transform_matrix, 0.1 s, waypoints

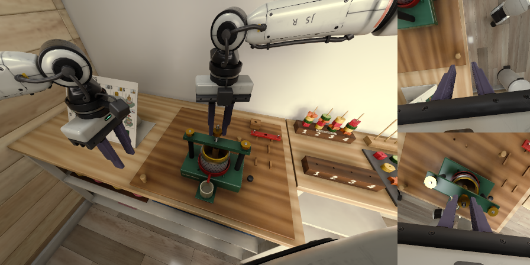R 447 -153 237, 0 0 -100, -23 -97 0, 29. L 439 130 204, -1 0 -100, -86 50 0, 39. Base. Head -14 45. Camera 149 -20 550, 69 -17 -71, -24 -97 0
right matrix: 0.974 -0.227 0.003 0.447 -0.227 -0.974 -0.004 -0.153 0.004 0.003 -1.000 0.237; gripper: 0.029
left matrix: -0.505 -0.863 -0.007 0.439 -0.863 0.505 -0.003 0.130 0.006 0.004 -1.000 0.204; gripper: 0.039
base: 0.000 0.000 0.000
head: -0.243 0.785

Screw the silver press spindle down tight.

right matrix: 0.403 -0.915 0.001 0.447 -0.915 -0.403 -0.004 -0.153 0.004 0.001 -1.000 0.237; gripper: 0.016
left matrix: -0.512 -0.859 -0.006 0.440 -0.859 0.512 -0.003 0.130 0.005 0.003 -1.000 0.204
head: -0.240 0.785
